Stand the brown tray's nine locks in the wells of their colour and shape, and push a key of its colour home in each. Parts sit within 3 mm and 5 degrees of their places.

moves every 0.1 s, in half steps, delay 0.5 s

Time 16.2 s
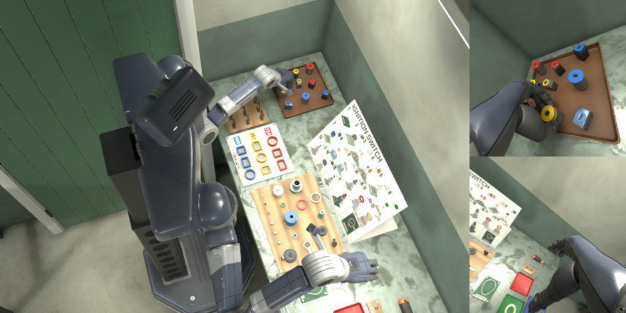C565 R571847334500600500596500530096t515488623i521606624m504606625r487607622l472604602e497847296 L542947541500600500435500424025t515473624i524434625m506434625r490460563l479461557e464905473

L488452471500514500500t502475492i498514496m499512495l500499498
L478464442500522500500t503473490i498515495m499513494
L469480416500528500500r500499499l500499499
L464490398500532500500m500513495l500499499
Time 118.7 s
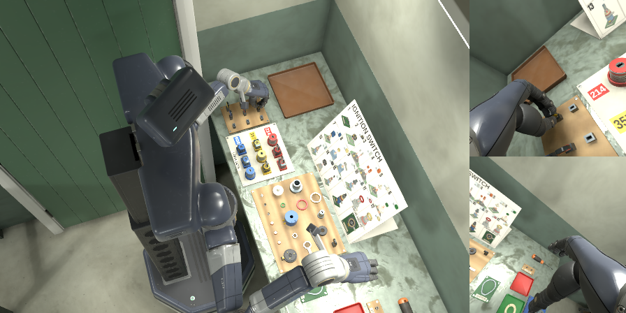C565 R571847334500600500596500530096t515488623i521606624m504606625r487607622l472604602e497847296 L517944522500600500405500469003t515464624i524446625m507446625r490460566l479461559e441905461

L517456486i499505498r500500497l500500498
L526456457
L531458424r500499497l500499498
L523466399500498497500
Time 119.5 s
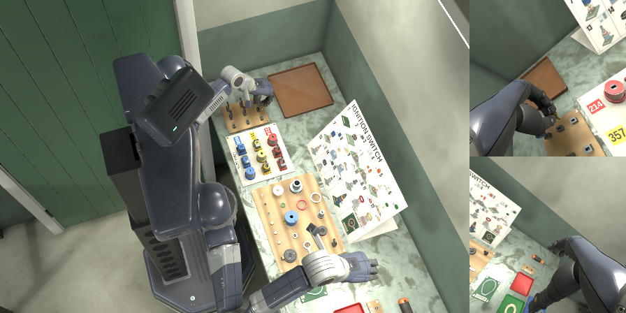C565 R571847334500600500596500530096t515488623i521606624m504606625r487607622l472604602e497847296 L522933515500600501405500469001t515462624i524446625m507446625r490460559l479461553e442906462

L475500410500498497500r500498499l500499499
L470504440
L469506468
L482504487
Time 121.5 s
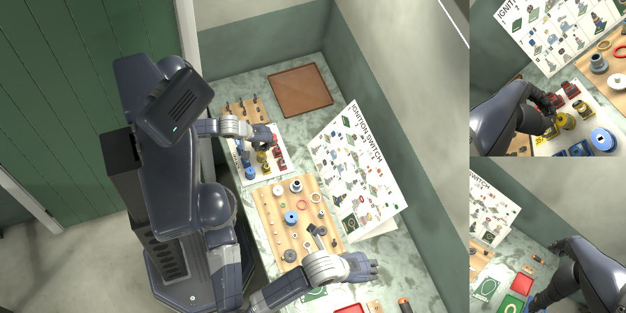C565 R571847334500600500596500530096t515488623i521606624m504606625r487607622l472604602e497847296 L519933469503600502404503471001t515462624i524446625m507446625r490457556l478458551e415897463

L497518500
L497522500
L497520503
L497516503
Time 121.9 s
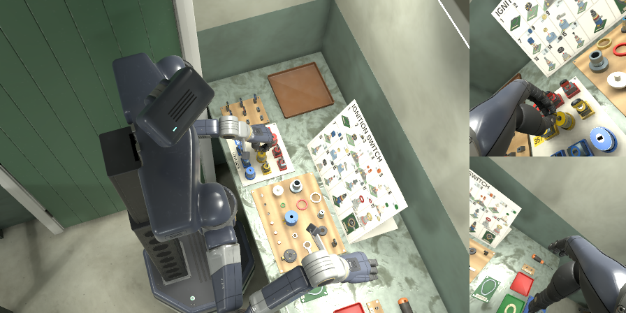C565 R571847334500600500596500530096t515488623i521606624m504606625r487607622l472604602e497847296 L519935469502600502404503471001t515462624i524446625m507446625r490457556l478458551e415897463

hold
L496504502
L496500502
hold
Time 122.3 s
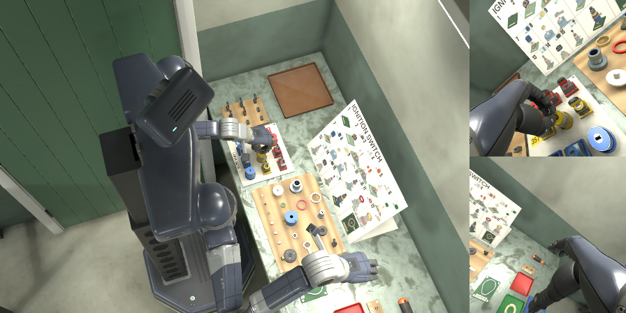C565 R571847334500600500596500530096t515488623i521606624m504606625r487607622l472604602e497847296 L519938469503600502404503471001t515462624i524446625m507446625r490457556l478458551e415897462

hold
hold
L499500502t501493498i499503499m499504498
L499498502t500498499i500501499m500501499
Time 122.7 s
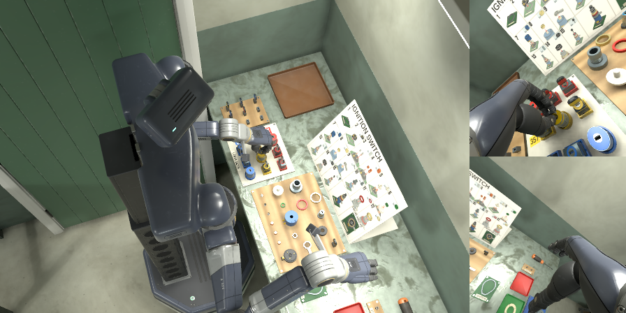C565 R571847334500600500596500530096t515488623i521606624m504606625r487607622l472604602e497847296 L519938469503600502404503471001t515462624i524446625m507446625r490457556l478458551e414897462

Lt500501500i500499500m500499500
Lt500502500i500498500m500498500
L497496500t500503500i500497500m500497500
L497490500t500504500i500496500m500496500
L497476500t500506500i500492500m500492500r500502504l501502504
L500464503m500493500l500501503
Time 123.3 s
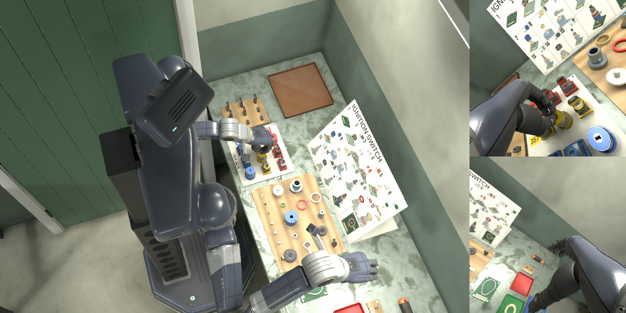C565 R571847334500600500596500530096t515488623i521606624m504606625r487607622l472604602e497847296 L519938469502600502404503471002t515463624i523445625m506446625r490457556l478458551e415897462

L505458507r500502507l501502506
L510458516t500502500r500500504l500501503
L511472549499500502500r500500502l500500503
L506488582r500500502l500500502
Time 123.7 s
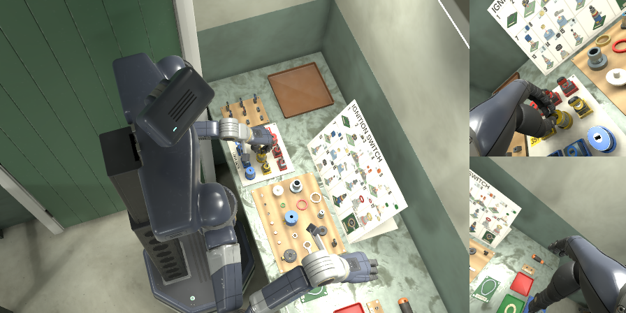C565 R571847334500600500596500530096t515488623i521606624m504606625r487607622l472604602e497847296 L519938469502600502404503471009t515466624i524442625m507442625r490457556l478458551e415897462

L491500606
L474508620500498500500r500500502
L461516622r500500502l501500501
L455524617499500502500
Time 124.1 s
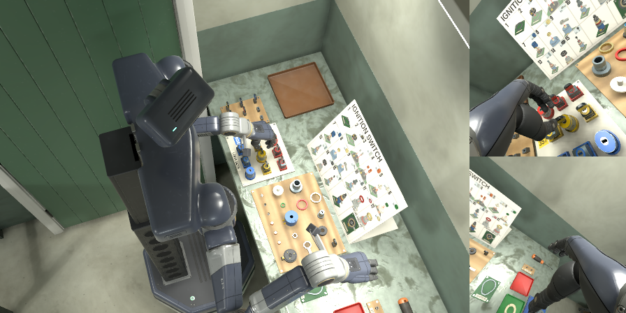C565 R571847334500600500596500530096t515488623i521606624m504606625r487607622l472604602e497847296 L520928471502600502404503471020t515471624i524436625m507435625r490459563l478460556e420900462

L447532605499500502500l500500501
L442536590
L445540558502498501500
L458540527
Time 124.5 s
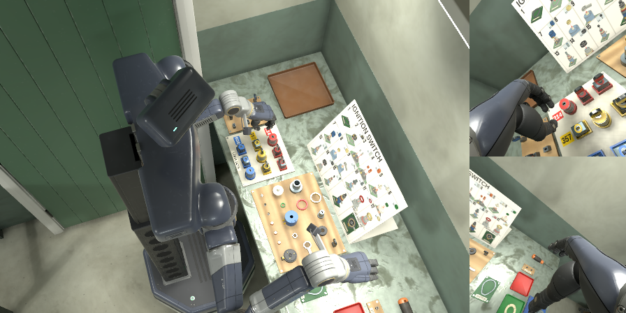C565 R571847334500600500596500530096t515488623i521606624m504606625r487607622l472604602e497847296 L519928492501600501405502470021t515471624i524436625m507435625r490459564l478460558e423901459

L475540508
L490536502
L499522502
hold
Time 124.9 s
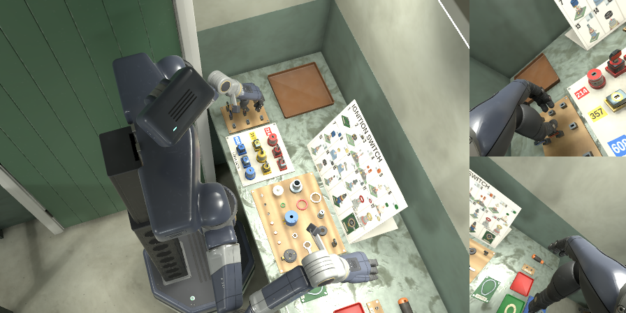C565 R571847334500600500596500530096t515488623i521606624m504606625r487607622l472604602e497847296 L508935514501600500405501470021t515471624i524436625m507435625r490459566l478460559e430902456

hold
L497500500
Lt500497500i500503500m500504500
L496500499497500500500t500496500i500504500m500505500
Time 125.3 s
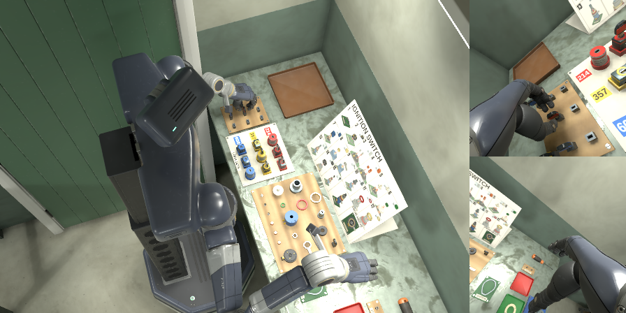C565 R571847334500600500596500530096t515488623i521606624m504606625r487607622l472604602e497847296 L502944518500600501405500469021t515471624i524436625m507435625r490459566l478460559e427901454

L496500499i500504500
Lt500496500i500504500m500505500
Lt500497500i500504500m500505500
L497498500t500497500i500504500m500505500
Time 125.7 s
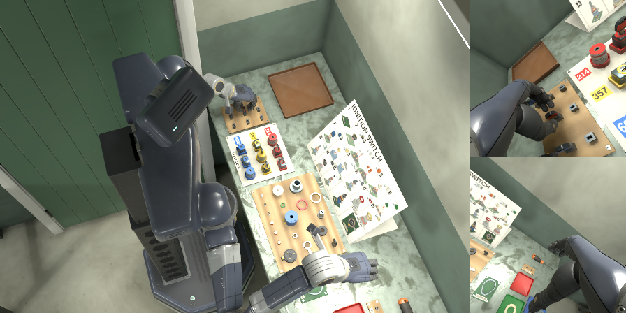C565 R571847334500600500596500530096t515488623i521606624m504606625r487607622l472604602e497847296 L503945518500600501405500469021t515471624i524436625m507435625r490459566l478460559e427901454

Lt500497500i500505500m500505500
Lt500496500i500505500m499500500
Lt500496500
Lt500499500i500501499m500502499
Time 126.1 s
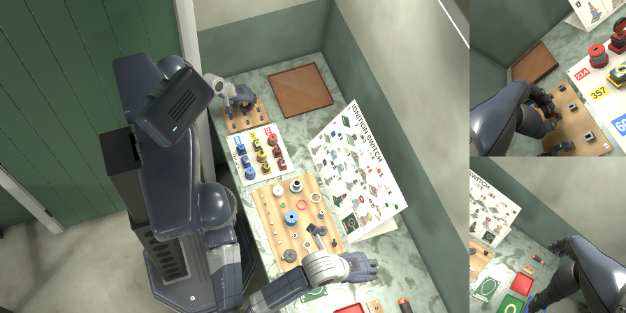C565 R571847334500600500596500530096t515488623i521606624m504606625r487607622l472604602e497847296 L502945518500600500405500469012t515467624i524440625m507441625r490459566l478460559e427901454

Lt500497499i499503499m500505499
Lt501493497i498505498m500507497r500500497l501500498
Lt501490497i498507498m499507497
Lt501490497l501500497
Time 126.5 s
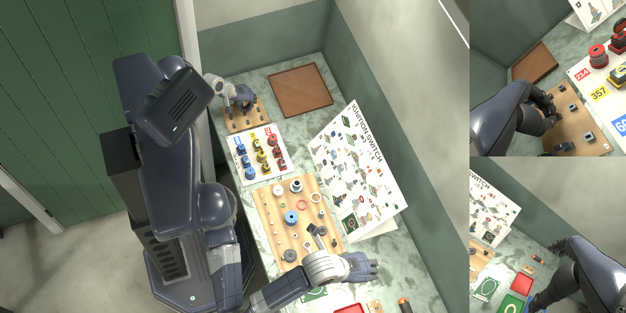C565 R571847334500600500596500530096t515488623i521606624m504606625r487607622l472604602e497847296 L502944518500600500405500469004t515464624i524445626m507444626r490459566l478460559e427901454

L496498502r500500497
L496484502l500500498
L497470500r499500497l500500498
L502460494r499500497l500500498
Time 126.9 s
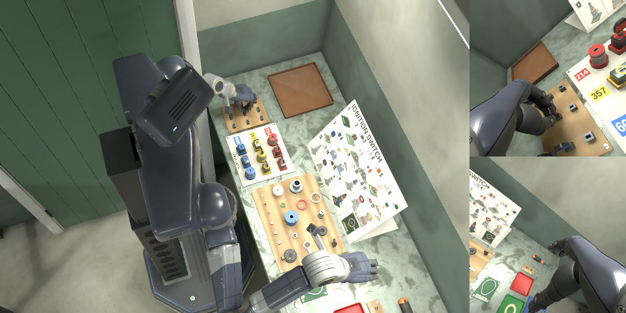C565 R571847334500600500596500530096t515488623i521606624m504606625r487607622l472604602e497847296 L502944518500600500405500469002t515462624i524445626m506445626r490459565l479460559e427901454

L513460485
L534462463501498498500r500499497l500499498
L552466445
L565468430501500498500
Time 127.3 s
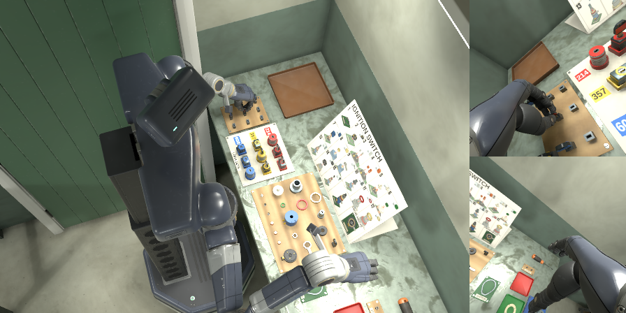C565 R571847334500600500596500530096t515488623i521606624m504606625r487607622l472604602e497847296 L502942518500600500405500469002t515462624i523445626m506445626r491459561l479460555e428902454

L572470422t500491496r500499499l500499498
L571476424501498496500
L562484434
L543494453t500491497r500499499
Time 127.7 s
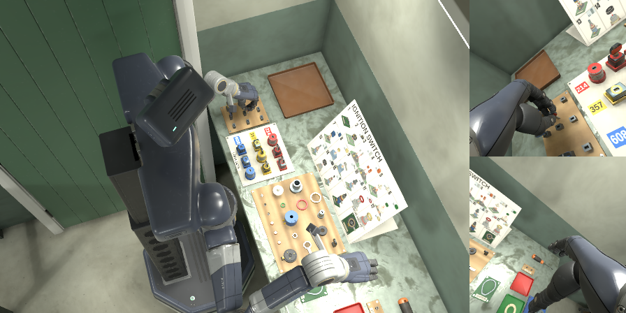C565 R571847334500600500596500530096t515488623i521606624m504606625r487607622l472604602e497847296 L508934512500600500405501468001t515462624i523445626m506446626r490459558l478460553e427902455

L526500470500500497500
L512502486
L500500497
hold
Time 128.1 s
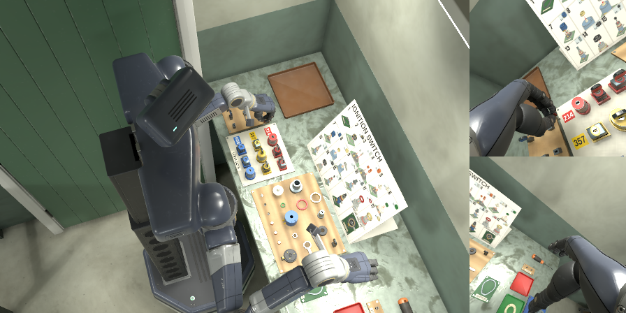C565 R571847334500600500596500530096t515488623i521606624m504606625r487607622l472604602e497847296 L523928495502600502405503468001t515462623i523446626m506446626r490458557l478459551e428903460

hold
L501504496498500499500
L503510490498500496500
L503514487498500496500
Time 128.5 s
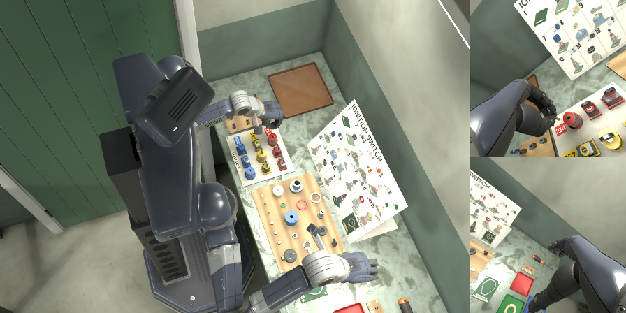C565 R571847334500600500596500530096t515488623i521606624m504606625r487607622l472604602e497847296 L529928489503600502405504467001t515462623i523446626m506446626r490457556l478458551e431904463

L502516489497500497500
L500516494
L497516500
L499514502
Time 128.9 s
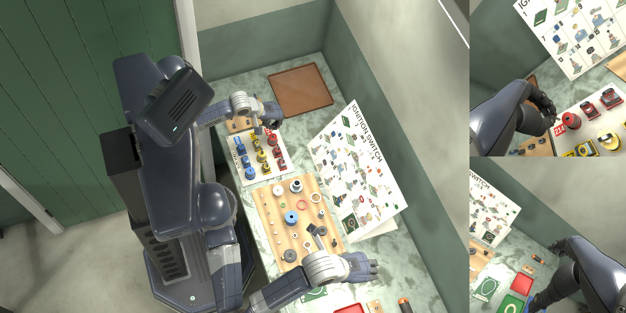C565 R571847334500600500596500530096t515488623i521606624m504606625r487607622l472604602e497847296 L529929488504600501406504468001t515462623i523446626m506446626r490457556l478458551e431904463

L499512502
hold
L496502502
hold
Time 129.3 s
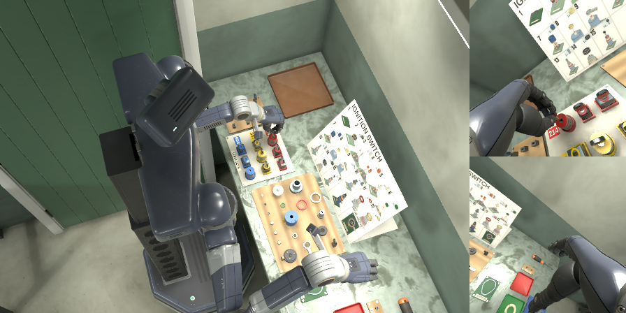C565 R571847334500600500596500530096t515488623i521606624m504606625r487607622l472604602e497847296 L530933486505600500406505468001t515462623i523446626m506446626r490457556l478458551e429903463

hold
L499510502
L497518500
L496520502
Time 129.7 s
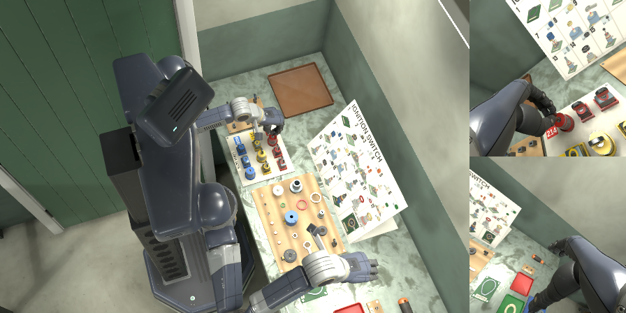C565 R571847334500600500596500530096t515488623i521606624m504606625r487607622l472604602e497847296 L530935486506600500406505468001t515462623i523446626m506446626r490457556l478458551e428903463

L496520502
L496516502
L499510502
L497506503500500500500
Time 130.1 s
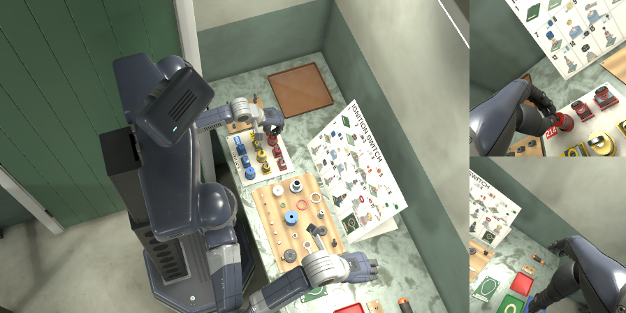C565 R571847334500600500596500530096t515488623i521606624m504606625r487607622l472604602e497847296 L530936486505600500406505467001t515462623i523446626m506446626r490457556l478458551e428903463

L496500502
hold
L499500502
hold
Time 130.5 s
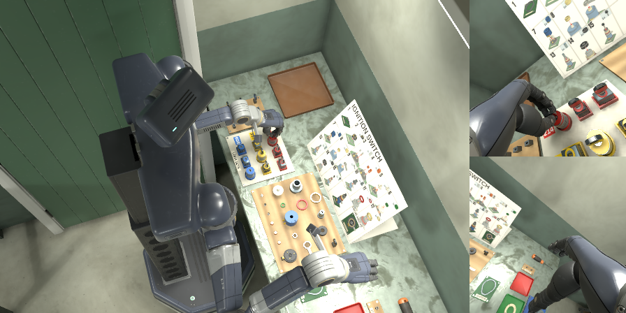C565 R571847334500600500596500530096t515488623i521606624m504606625r487607622l472604602e497847296 L530939486506600500406506468001t515462623i523446625m506446625r490457556l478458551e427902462

hold
Lt500493498i499504498m500503499
L499498502t500498499i500501499m500501499
Lt500501500i500499500m500499500
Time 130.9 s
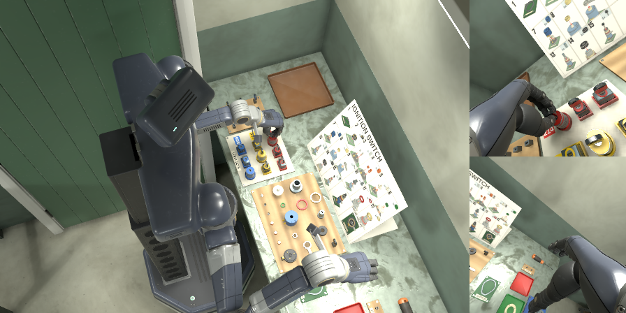C565 R571847334500600500596500530096t515488623i521606624m504606625r487607622l472604602e497847296 L530939486506600500406506468001t514463624i523446625m506446625r490457556l478458551e427902462

Lt500502500i500498500m500498500
L496494502t500503500i500497500m500497500
L496490502t500504500i500495500m500496500
L497478500t500507500i500491500m500491500r500500503l500501504
L495464503t501504500r500501504l500501503
L481458513502500501500r500502507l501502505
